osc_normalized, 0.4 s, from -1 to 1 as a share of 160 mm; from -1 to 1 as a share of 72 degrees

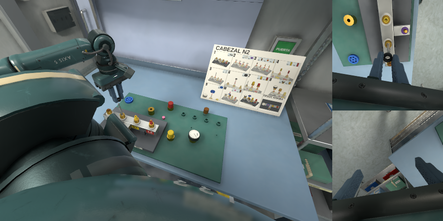R 357 -214 330, 0 0 -100, 0 100 0, 110. L 234 501 197, -1 1 -100, -99 -14 1, 18. Base. Head 47 46. Camera 84 59 561, 47 51 -72, 73 -68 0

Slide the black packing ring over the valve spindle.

[0.000, 0.000, 0.000, 0.000, 0.000, 0.000, -1.00, -0.022, 0.020, -0.023, -0.002, -0.002, 0.002, 0.78, 0.000, 0.000, 0.000, 0.000, 0.000]
